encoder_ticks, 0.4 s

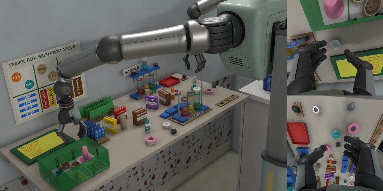R joints 105 34 -124 94 -63 10 -39, 558 -229 1044, 0 1 -100, -99 -13 0, 47, tips 0 -33 145, 23 31 146, 0 32 147, -23 31 147. L joints 88 52 -121 53 -62 20 -10, 561 558 964, -1 -3 -100, 26 97 -3, 47, tips 0 33 145, 23 -31 146, 0 -32 147, -23 -31 147. Torso joints 900. Base. Camera -643 1193 1759, 68 -59 -42, -68 -73 -6
3238,2440,635,3122,1331,2165,1609,47,0,-33,145,23,31,146,0,32,147,-23,31,147,3045,2641,670,2646,1342,2273,1938,47,0,33,145,23,-31,146,0,-32,147,-23,-31,147,900,0,0,2048

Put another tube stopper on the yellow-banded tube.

3232,2442,629,3101,1337,2164,1589,47,0,-33,145,23,31,147,0,32,147,-23,31,147,3045,2641,670,2647,1342,2272,1938,47,0,33,145,23,-30,146,0,-32,147,-23,-31,147,900,0,0,2048
